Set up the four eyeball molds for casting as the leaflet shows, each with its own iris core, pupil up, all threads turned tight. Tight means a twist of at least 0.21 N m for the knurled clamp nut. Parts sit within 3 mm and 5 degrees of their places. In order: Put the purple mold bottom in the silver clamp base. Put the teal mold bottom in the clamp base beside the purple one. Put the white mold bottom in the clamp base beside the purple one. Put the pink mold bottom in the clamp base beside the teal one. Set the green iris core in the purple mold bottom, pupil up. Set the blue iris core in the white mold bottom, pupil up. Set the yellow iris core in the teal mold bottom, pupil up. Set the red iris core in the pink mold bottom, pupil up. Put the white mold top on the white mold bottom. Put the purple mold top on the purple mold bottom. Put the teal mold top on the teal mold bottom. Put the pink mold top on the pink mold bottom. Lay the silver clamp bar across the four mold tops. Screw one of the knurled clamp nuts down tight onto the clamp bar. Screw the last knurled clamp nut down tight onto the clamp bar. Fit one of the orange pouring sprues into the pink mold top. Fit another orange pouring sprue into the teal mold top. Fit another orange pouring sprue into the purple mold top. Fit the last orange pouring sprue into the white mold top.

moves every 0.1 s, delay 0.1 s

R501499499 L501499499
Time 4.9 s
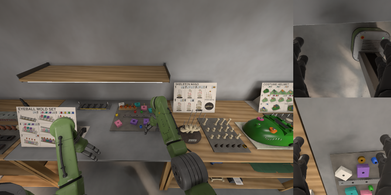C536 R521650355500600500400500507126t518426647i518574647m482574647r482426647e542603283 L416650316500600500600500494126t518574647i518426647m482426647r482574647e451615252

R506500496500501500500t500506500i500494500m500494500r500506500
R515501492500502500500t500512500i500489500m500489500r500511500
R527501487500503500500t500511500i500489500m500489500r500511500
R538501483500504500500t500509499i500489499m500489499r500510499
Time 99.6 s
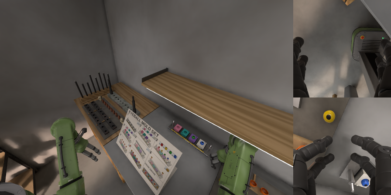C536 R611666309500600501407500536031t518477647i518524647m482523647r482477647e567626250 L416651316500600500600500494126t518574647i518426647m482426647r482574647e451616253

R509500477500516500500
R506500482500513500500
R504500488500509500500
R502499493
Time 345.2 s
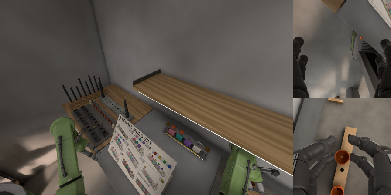C536 R642662292551582473455499411020t519482646i518518646m482519647r482480647e566628248 L417650316500600500600500494126t518574647i518426647m482426647r482574647e451615253

R485492541500484503500r500508497
R483491542501483503500m500493497
R480492542501483503500m500492497
R478492541501483502500
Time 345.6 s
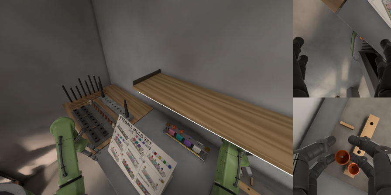C536 R636659307552584484475497403020t519482646i518518646m482520647r482481647e566627252 L417650316500600500600500494126t518574647i518426647m482426647r482574647e451615253

R475492540501483501500r500508497
R473492538500482501500
R471492537500482501500m500491497r500509497
R469493535501483500500r500509498
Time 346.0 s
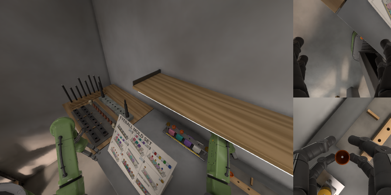C536 R625656324553584497499496400020t519482646i518518646m482519647r482481646e565625257 L416650316500600500600500494126t518574647i518426647m482426647r482574647e451615253

R468495533501483499500
R466496531500483499500r500510498
R463497529500483498500
R462498527500483497500m500491497r500510497
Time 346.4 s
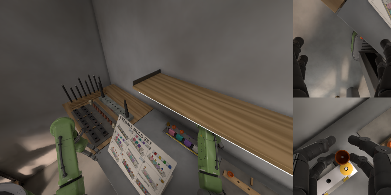C536 R611654339554584510524496403020t519482646i518518646m482519646r482481647e562624260 L417650316500600500600500494126t518574647i518426647m482426647r482574647e451615253

R460499524500483497500m500490497
R460500522500483497500
R461500520500484496500r500511496
R464500517500486496500
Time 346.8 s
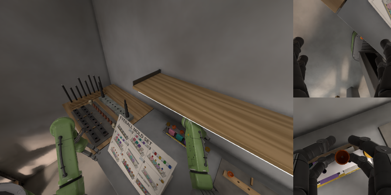C536 R595654349554581522546493411020t519482646i518518646m482519646r482481647e558625261 L417650316500600500600500494126t518574647i518426647m482426647r482574647e451615253

R472500512501489497500
R481500508501492498500m500489497
R490499503r500511496
hold
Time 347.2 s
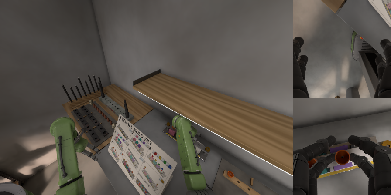C536 R584654355554578530558491419020t519482646i518518646m482520647r482481647e554626261 L417650316500600500600500494126t518574647i518426647m482426647r482574647e451615253

Rm500488497
hold
Rr500511496
hold
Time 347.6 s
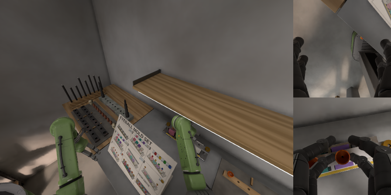C536 R583654355554578530558491419020t519482646i518518646m482520647r482481647e554626261 L417650316500600500600500494126t518574647i518426647m482426647r482574647e451615253

R501502499m500487496
R501505500499500500500
R501507500499500499500
R501508499
R501508498m500487495
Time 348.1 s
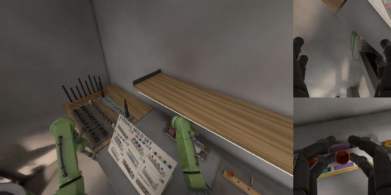C536 R584656355555578530558490419020t519482646i518518646m482519647r482481647e554627262 L417650316500600500600500494126t518574647i518426647m482426647r482574647e451615253

R502506498501500501500r500512495
R502504498502500503500
R501503498502500504500m500487495
R501502498503500503500
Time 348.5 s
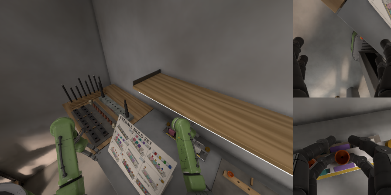C536 R584658355553579530558492419020t519482646i518518646m482519647r482480646e555627261 L417650316500600500600500494126t518574647i518426647m482426647r482574647e451615253

R502502498503500503500r500513496
R502501498502500503500r500514496
hold
hold
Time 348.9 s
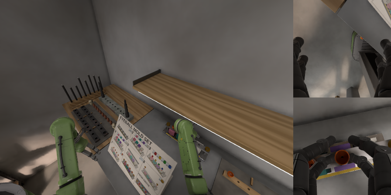C536 R585659354549580533558498419020t519482646i518518646m482519647r482480647e555629259 L417650316500600500600500494126t518574647i518426647m482426647r482574647e451615253

hold
Rt500497500i500503500m500490496r500511496
Rt500493500i500507500m500495496r500507496
Rm500496496r500506496
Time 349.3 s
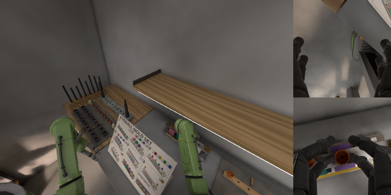C536 R585659354549580533558498419023t519481647i518519646m482519646r482481647e555628259 L417650316500600500600500494126t518574647i518426647m482426647r482574647e451615253

Rm500496497r500505497
Rm500497498r500503498
Rm500498499r500502499
Rm500499500r500501499
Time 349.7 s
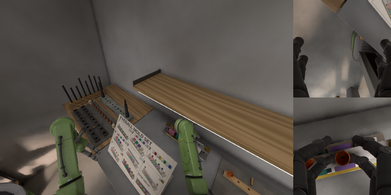C536 R585659354549580533558498419034t519475646i518525646m482520644r482480645e555629259 L417650316500600500600500494126t518574647i518426647m482426647r482574647e451615253

hold
Rm500500501r500499500
Rm500500501r500499501
Rm500501501r500498501
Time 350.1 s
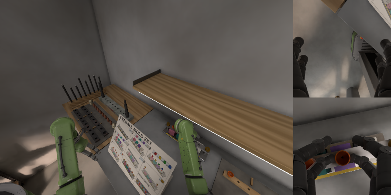C536 R585659354549580533558498419034t519475646i518525646m482521645r482479645e555628259 L417650316500600500600500494126t518574647i518426647m482426647r482574647e451615253

R500499499m500502501r500497501
R500497499m500503501r500497501
R500495499r500497501
R501492499m500502500
